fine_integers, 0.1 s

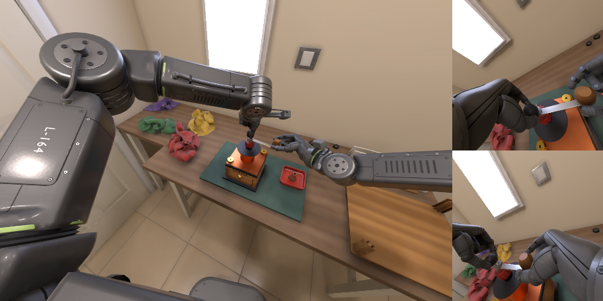R 545 -85 229, 22 91 -36, 97 -24 0, 18, tips 13 18 104, 13 61 105, 5 36 62, -8 34 56, -18 33 50. L 562 1 247, 0 0 -100, -99 -11 0, 11, tips 13 -23 104, 13 -56 105, 6 -38 53, -8 -36 47, -18 -35 43. Base. Camera 134 13 576, 70 13 -70, 18 -98 0
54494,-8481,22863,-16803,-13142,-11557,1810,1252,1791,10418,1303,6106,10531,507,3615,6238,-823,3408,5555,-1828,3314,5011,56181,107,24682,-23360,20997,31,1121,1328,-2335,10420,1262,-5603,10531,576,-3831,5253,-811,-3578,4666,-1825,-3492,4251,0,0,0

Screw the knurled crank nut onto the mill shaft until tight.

54479,-8471,22881,-16797,-13140,-11536,1836,1265,1779,10416,1297,6113,10528,576,3622,6203,-901,3407,5558,-1814,3316,5022,56157,297,24809,-23375,20995,46,0,1478,-3446,10117,1435,-4418,10223,578,-3789,5298,-822,-3550,4688,-1797,-3494,4250,8,-12,2
